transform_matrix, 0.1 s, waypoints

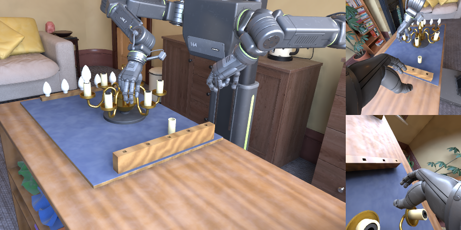R 514 36 156, 0 -3 -100, 88 48 -1, 41, tips 13 12 105, 20 66 105, 6 67 106, -8 34 55, -17 32 50. L 397 314 249, -40 -17 -90, -65 74 14, 37, tips 12 -14 105, 20 -64 106, 5 -64 106, -9 -34 55, -18 -33 50. Base. Camera 1094 820 521, -64 -65 -40, -73 69 4
right matrix: -0.477 0.879 0.003 0.514 0.879 0.477 -0.027 0.036 -0.025 -0.011 -1.000 0.156; gripper: 0.041; thumb: 0.013 0.012 0.105; index: 0.020 0.066 0.105; middle: 0.006 0.067 0.106; ring: -0.008 0.034 0.055; little: -0.017 0.032 0.050
left matrix: -0.645 -0.654 -0.395 0.397 -0.646 0.743 -0.174 0.314 0.408 0.143 -0.902 0.249; gripper: 0.037; thumb: 0.012 -0.014 0.105; index: 0.020 -0.064 0.106; middle: 0.005 -0.064 0.106; ring: -0.009 -0.034 0.055; little: -0.018 -0.033 0.050
base: 0.000 0.000 0.000

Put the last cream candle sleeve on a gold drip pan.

right matrix: -0.414 0.910 0.003 0.409 0.910 0.414 -0.004 0.100 -0.005 0.001 -1.000 0.113; gripper: 0.042; middle: 0.006 0.066 0.106; ring: -0.008 0.034 0.056; little: -0.018 0.033 0.049
left matrix: -0.645 -0.654 -0.396 0.396 -0.646 0.743 -0.175 0.313 0.409 0.142 -0.902 0.249; gripper: 0.036; ring: -0.009 -0.033 0.055
base: 0.000 0.000 0.001
